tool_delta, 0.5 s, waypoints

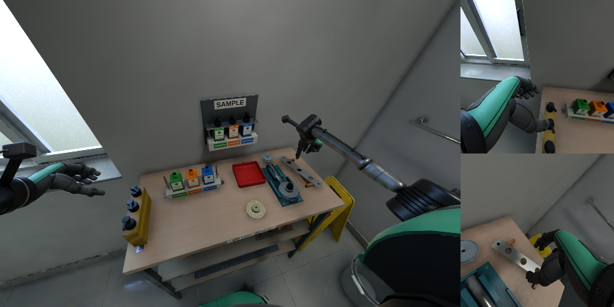R 342 462 544, -2 100 2, 78 0 62, 56, tips 15 11 124, 24 83 126, 6 83 125, -10 40 66, -22 39 60. L -370 347 271, 42 82 38, 66 1 -75, 64, tips 15 -7 124, 21 -86 125, 4 -86 126, -12 -87 121, -28 -89 109. Base. Camera 600, 1 65 76, 100 -1 0

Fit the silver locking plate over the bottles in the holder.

R487525541499497508499t500500500i500501500m500500500r500500500l500499500 L500500500500500500501t500500500i500500500m500500500r500501500l500500500 B500500500
